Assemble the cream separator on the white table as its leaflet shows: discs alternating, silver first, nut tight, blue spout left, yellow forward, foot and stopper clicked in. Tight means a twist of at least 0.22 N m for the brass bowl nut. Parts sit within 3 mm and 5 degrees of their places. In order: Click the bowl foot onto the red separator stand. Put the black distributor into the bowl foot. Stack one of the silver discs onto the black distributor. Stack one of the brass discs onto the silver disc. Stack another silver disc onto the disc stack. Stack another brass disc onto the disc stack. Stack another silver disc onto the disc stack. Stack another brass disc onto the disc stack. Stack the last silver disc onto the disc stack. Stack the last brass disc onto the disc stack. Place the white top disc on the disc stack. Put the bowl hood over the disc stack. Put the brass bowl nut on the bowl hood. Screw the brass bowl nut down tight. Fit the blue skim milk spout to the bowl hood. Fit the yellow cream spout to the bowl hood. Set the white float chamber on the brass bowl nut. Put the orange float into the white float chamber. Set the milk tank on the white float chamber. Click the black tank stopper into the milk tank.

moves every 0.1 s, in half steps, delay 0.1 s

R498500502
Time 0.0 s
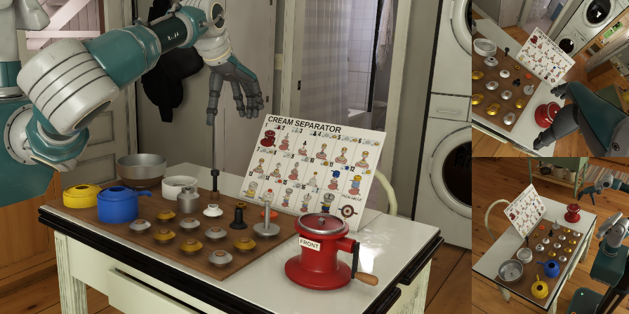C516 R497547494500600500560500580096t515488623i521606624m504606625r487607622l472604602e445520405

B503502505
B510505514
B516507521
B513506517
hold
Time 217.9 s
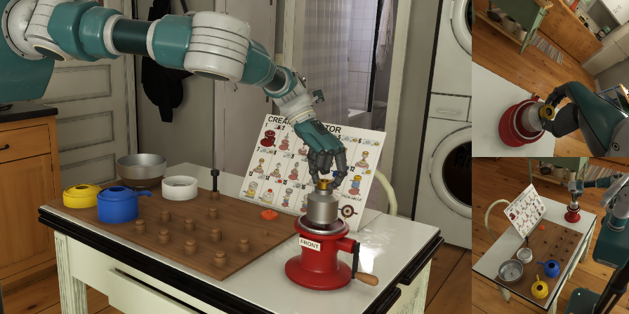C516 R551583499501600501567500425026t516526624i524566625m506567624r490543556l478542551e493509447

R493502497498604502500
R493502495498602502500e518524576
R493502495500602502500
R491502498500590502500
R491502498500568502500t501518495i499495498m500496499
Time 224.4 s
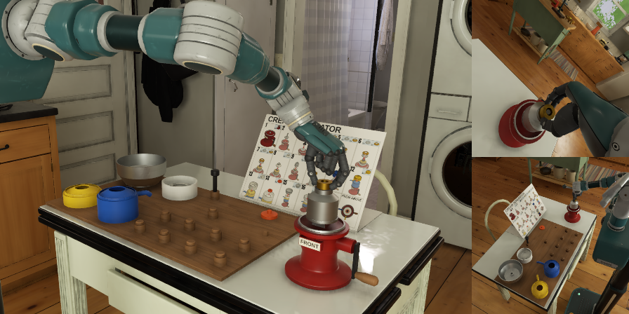C516 R550583499501600501586500449026t517526624i525567625m507567625r490542557l478541552e489505439

R495502495498604502500
R493500495498602502500
R491500496499602504500
R491500498499604504500t500519495i498494498m500494498r500501500
R491500498499604504500
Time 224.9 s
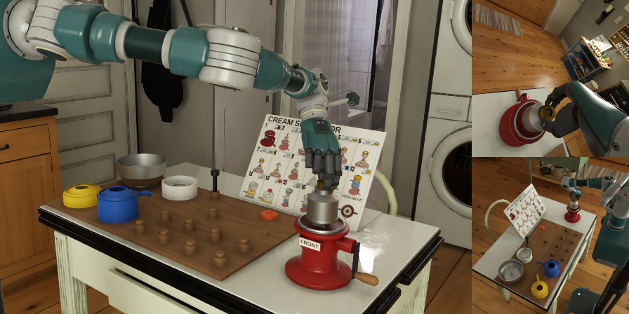C516 R551583499501600501507501400026t515524624i524565625m506567625r490542556l478542551e496514458

R489500498498590502500e510518565
R489500498498570502500e508510553
R489500498500544502500
R490500500500520502500
hold
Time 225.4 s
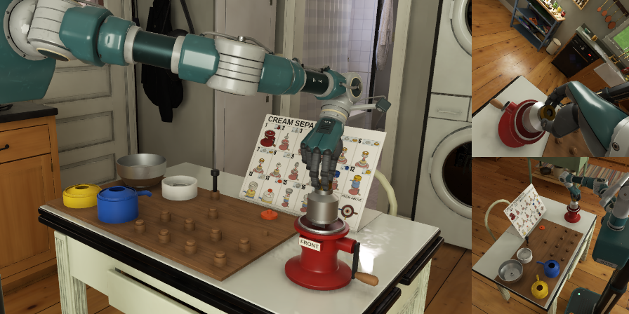C516 R551583498501600500447500415026t515524624i523565625m506567625r490543556l478542551e499518472

hold
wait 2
R494498501502502502500t500509498i500497499m500497499
R496496503502500502500t499500500i500499500m500499500
R497496505500480502500t500499500i500501500m500501500
R496496503500456500500t500498500i500502500m500501500
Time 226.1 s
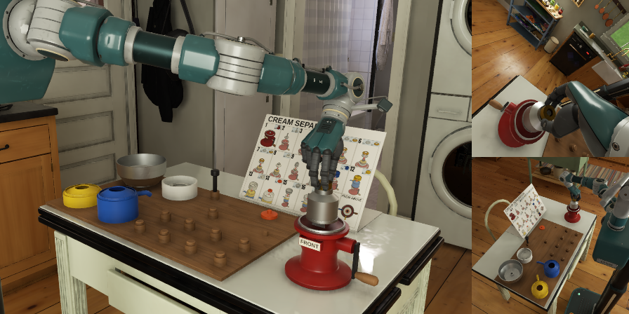C516 R551583498500600500445500416028t515523624i524566625m506568625r490543556l478542551e499518473

R496498501502428500500t500498500i500502500m500502500
R496498501500406500500t500497500i500502500m500502500
R496498499500396500500t500496500i500506500m500506500r500498503l500499503
R496500499500396500500r500499503
R495500497500396500500i500505500r500498507l501498506
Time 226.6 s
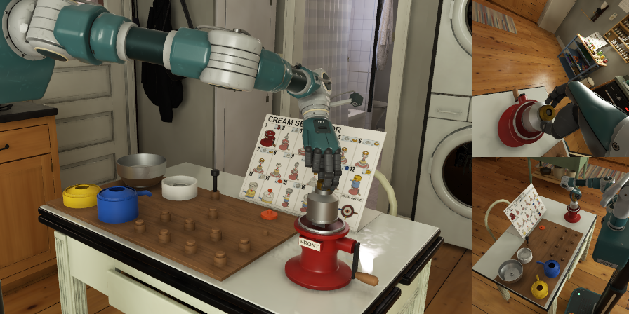C516 R551583499500600500521500402037t515520624i524571625m506572625r490542557l478541552e497515460

R495500497502396500500r500500504l500499503
R493498497502396500500r500499503l500500503
R493498497502396498500r500500502l500500502
R496498499502396498500
R496498499500398500500r500500502
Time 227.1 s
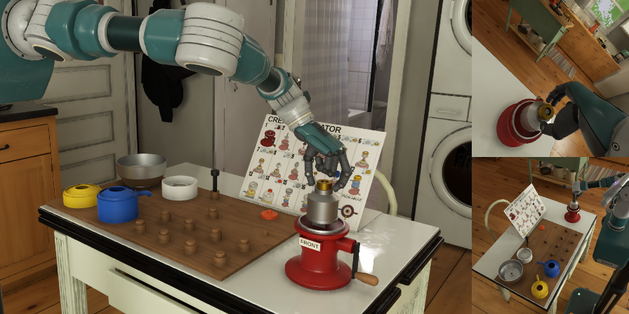C516 R550583498500600500593500464041t515518624i524575625m506575625r490541563l478540557e489506440

R496498499500404500500r500500502l501500501e466470451
R496496501502410500500
R498494500504424499500r500499501
R500496500502440500500r500499501l500499501
R502496500502450500500
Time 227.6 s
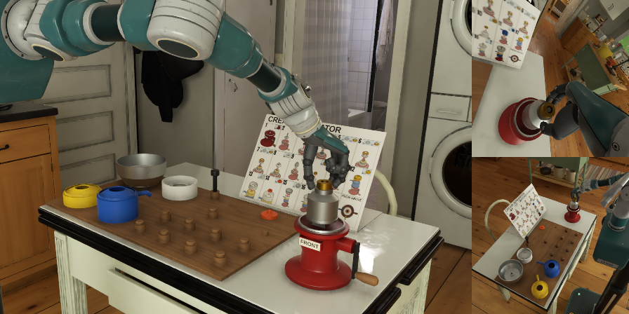C516 R549583498500600499589501545041t515518624i524575625m506575625r490540566l479540559e481498428

R500498500502452500500
R498498500502452500500
R498498500500452500500
R498498502500452500500
R496498503500452500500
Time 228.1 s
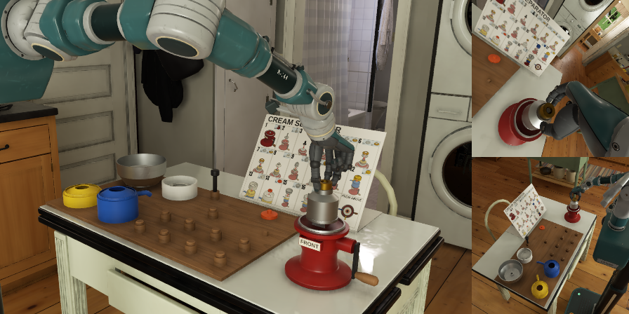C516 R550583498500600499560501580041t515518624i524575625m506575625r490540566l478539559e481497428

R494498503502450500500
R494498503502448500500
R496496503500452500500
R496496503500470500500
hold
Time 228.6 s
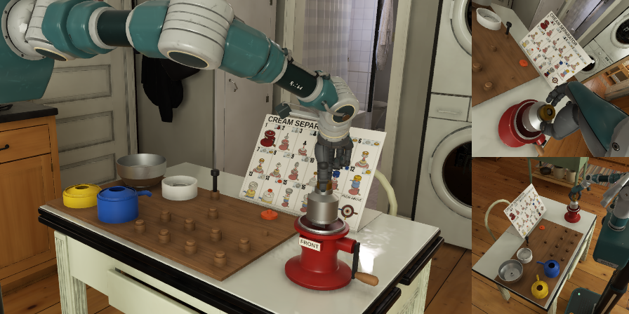C516 R550583499500600500520500598041t515518624i524575625m506575625r490540566l478539559e484502432

R496498499500498498500
hold
R496498499500500500500
hold
hold
R498500500500502500500t500505500i500496500m500495500
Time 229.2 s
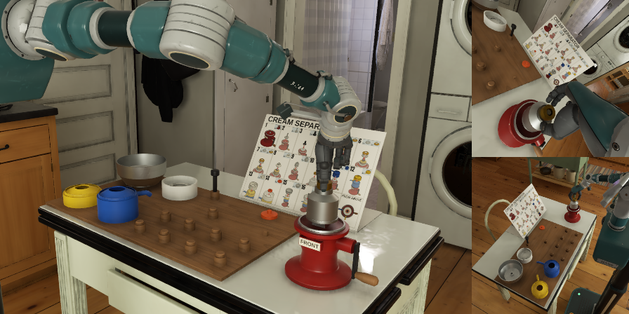C516 R549583499500600500518500598041t515518624i524575625m506575625r490540566l478539559e484502433

R498498498500504500500t500511500i500490500m500489500
R496498499500504500500t500511500i500489500
R496498499500504500500t501506499i499498500m500498499r500500499
R496498499500506500500t502514496i499497499m500495497r500500497l501501498
Rt503524492i498492497m500490495
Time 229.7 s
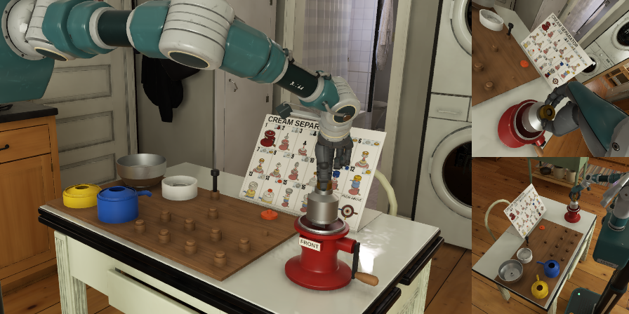C516 R550583499500600500521500598028t515525624i524568625m506569626r490540566l478539559e484502432

R496498501500504498500t503524492i499490497m500488495r500500497l501500497
R496498501500508498500t502522493i499488497m500486495r500500497l500500498
R496496501500522500500t502517495i499492498m499489496r500500497l500500498
R498498498500536500500r500500497l500500498
R498498498500544500500m499489497r500500497l501501498
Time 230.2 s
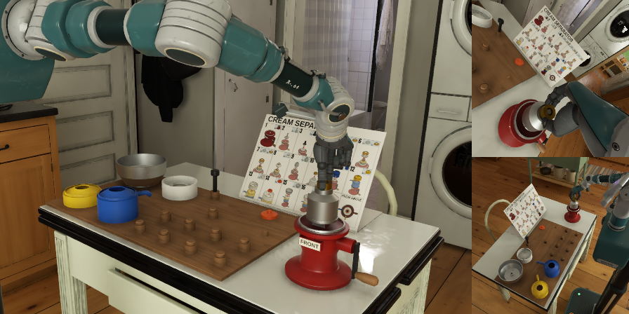C516 R549583499500600500534500594026t515527624i524567625m506569625r490540561l479540556e483501431

R497498496500548500500l501501498
R497498496500550500500t502519495i499491498m500488497r500501497l500501498
R498498498500550500500m500488496l500500498
R497498496498548500500t501521493i499489497m500487495l500500498
R497498496500548500500t501524492i498488497m499485495r499501499l500501498
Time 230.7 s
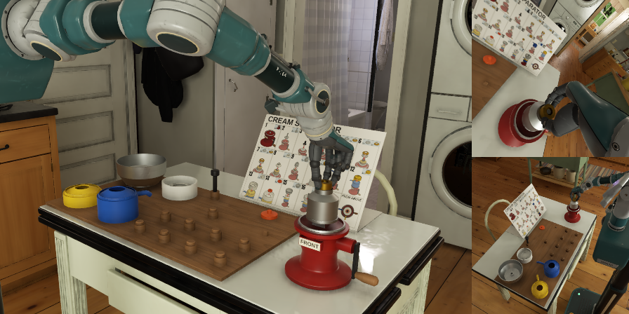C516 R549583499500600500571500570026t516528624i524568625m506569625r490541557l479541552e481496429

R497498496500550500500t501522493m499486495
R497500494500560500500t501525491i498487496m499485494r499502499e504520501
R497500494498570500500
R499500494498564500500
R499500494498552500500
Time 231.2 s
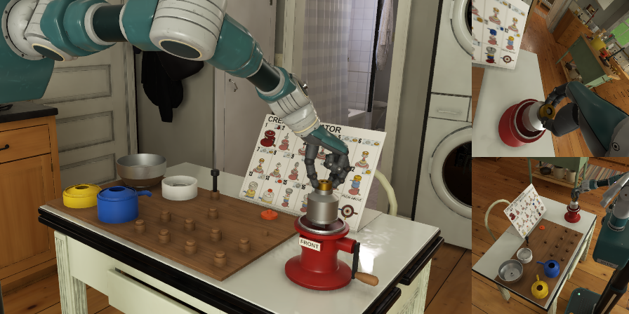C516 R550583499500600500597500524025t516528624i525567625m506569625r490542556l478542551e481498429

R497500493498550500500
R499500492498552500500
R499500494498554500500
R499500494498554500500
R499500494498554500500
